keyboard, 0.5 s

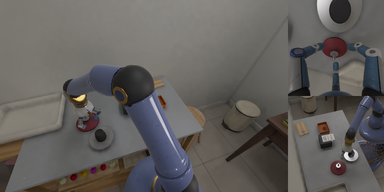R -306 577 397, -12 99 11, -92 -7 -38, 67, tips 0 -42 145, 35 21 143, -36 20 143. Base. Camera 698, 0 71 71, 100 0 0

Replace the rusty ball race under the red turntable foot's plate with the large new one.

> d56 f3 s56 k5 l6 x1 thumb 0 2 -1
